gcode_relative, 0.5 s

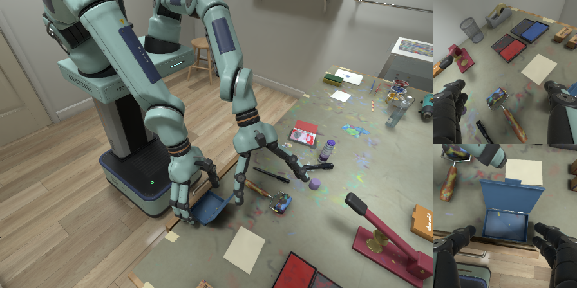R 707 -303 796, 37 3 -93, 9 -100 0, 118, tips 0 -71 177, 15 69 178, -15 69 178. L 860 -199 882, 61 -19 -76, -56 -79 -25, 152, tips 0 92 177, 15 -91 178, -15 -91 178. Camera 956 -591 1371, -43 60 -68, 79 61 4

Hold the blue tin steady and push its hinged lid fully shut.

T1 G91 G1 X3.0 Y0.3 Z-6.7 A0.0 B0.0 C0.0 S90.3
T1 M100 (thumb) 0.0 12.1 0.0
T1 M100 (index) 0.0 -15.3 -0.3
T1 M100 (middle) 0.0 -15.3 -0.3
T2 G91 G1 X0.1 Y-1.3 Z-19.8
